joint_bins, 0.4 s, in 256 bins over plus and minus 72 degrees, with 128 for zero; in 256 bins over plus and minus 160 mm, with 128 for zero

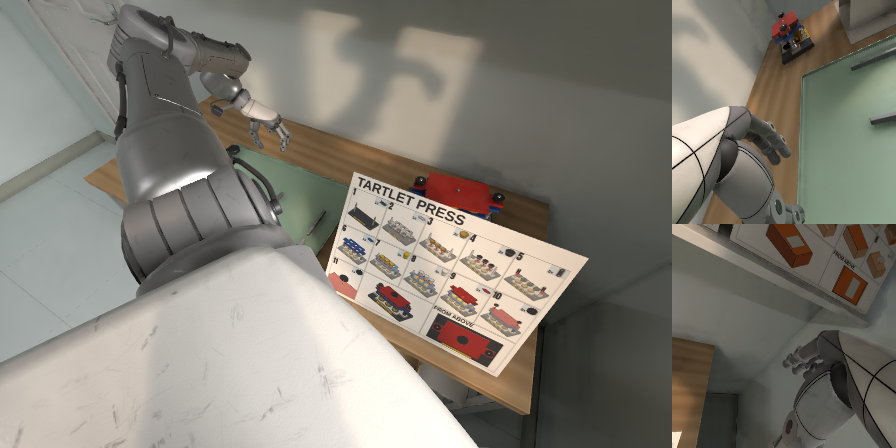R joints 107 49 -56 93 -100 101 -115, 573 -41 542, 0 0 -100, 100 0 0, 104, tips 9 -10 133, 25 112 135, 7 113 135, -11 113 131. L joints 4 95 -45 51 164 -65 -102, 316 810 85, 0 -1 -100, -82 57 0, 55, tips 13 -15 134, 25 -87 135, 7 -87 135, -11 -44 71. Torso joints 762. Base. Head 58 53. Camera 94 66 652, 32 51 -80, 84 -54 0

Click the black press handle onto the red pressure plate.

128 128 128 127 128 128 128 255 128 128 128 128 128 128 128 128 128 128 128 128 102 127 155 128 127 142 148 136 128 128 128 128 128 128 128 128 128 128 128 128 126 128 128 128 128 128
